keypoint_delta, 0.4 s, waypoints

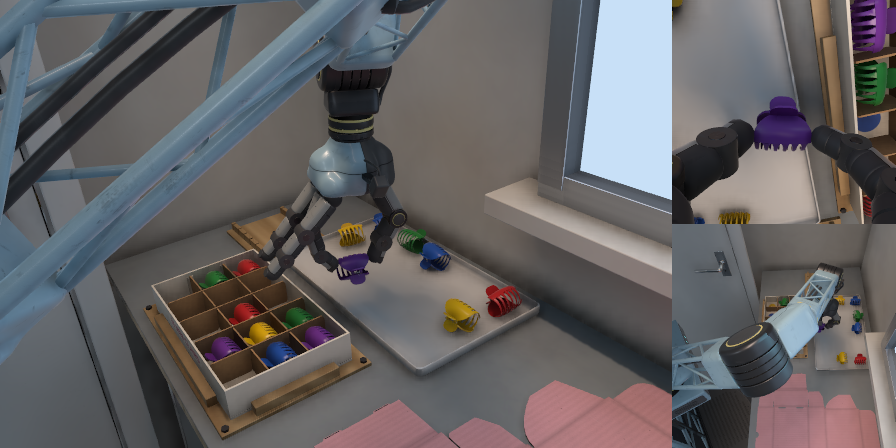R -10 424 734, -6 100 -2, -95 -6 -30, 44, tips 0 -36 176, 30 123 159, 0 32 178, -30 118 163. Base. Camera 527, -4 46 89, 100 8 0

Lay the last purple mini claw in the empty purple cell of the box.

R416500498495501474503501546t500502499i500500500m500498499r500504496
